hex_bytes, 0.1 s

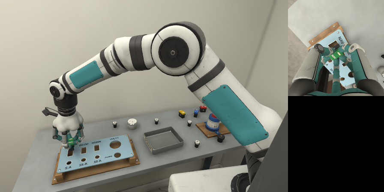R -293 477 510, -11 99 5, 93 8 36, 19, tips 0 -17 144, 23 -6 146, 9 15 145, -9 15 145, -23 -7 147. Base. Camera 590, 1 46 89, 100 -2 0

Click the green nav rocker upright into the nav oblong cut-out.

7F47CA83D7BA7B882BF8B800800800800800800800800800800800800800800800800800800
